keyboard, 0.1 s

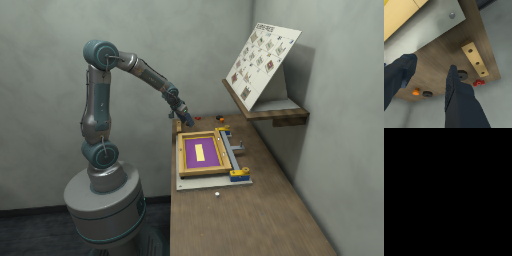R -77 598 1194, 24 89 38, -71 -11 70, 52. Base. Camera 1491, -3 48 88, 100 6 0

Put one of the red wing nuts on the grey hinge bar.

> a4 f4 w20 i1 q5 l2
